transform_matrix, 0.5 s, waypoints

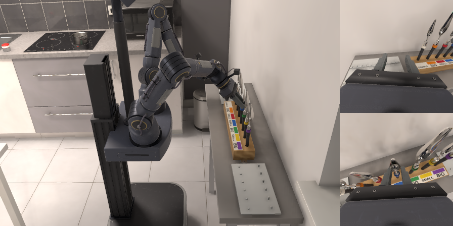R 521 -101 155, 65 -16 -74, -24 -97 0, 26. L 444 224 143, 95 -24 -22, -25 -97 0, 50. Base. Camera 288 -1411 916, -7 85 -52, 100 5 -5
right matrix: 0.721 -0.240 0.650 0.521 -0.178 -0.971 -0.161 -0.101 0.670 0.000 -0.743 0.155; gripper: 0.026
left matrix: 0.208 -0.249 0.946 0.444 -0.055 -0.968 -0.243 0.224 0.977 -0.001 -0.215 0.143; gripper: 0.050
base: 0.000 0.000 0.000

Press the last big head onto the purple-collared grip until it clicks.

right matrix: 0.721 -0.240 0.650 0.521 -0.178 -0.971 -0.161 -0.101 0.670 0.001 -0.743 0.154; gripper: 0.000
left matrix: 0.209 -0.249 0.946 0.444 -0.054 -0.968 -0.243 0.224 0.976 0.000 -0.216 0.143
